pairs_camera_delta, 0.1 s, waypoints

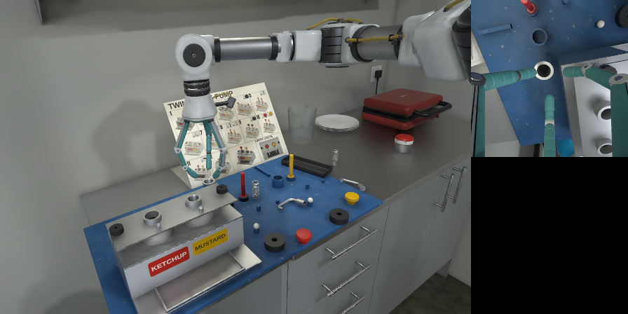R -76 37 785, 5 90 43, -13 43 -89, 46, tips 0 -29 199, 26 15 199, -25 15 199. Base. Camera 525, -6 -90 -43

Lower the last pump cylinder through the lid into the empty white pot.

position x=+2 y=+3 z=+13 rotation rx=+0.2 ry=-0.2 rz=+0.1 grip=+1 thumb thumb_x=+0 thumb_y=+0 thumb_z=+0 index index_x=+0 index_y=+0 index_z=+0 middle middle_x=+0 middle_y=+0 middle_z=+0 | base forward=+0 left=+0 turn_left=+0.0
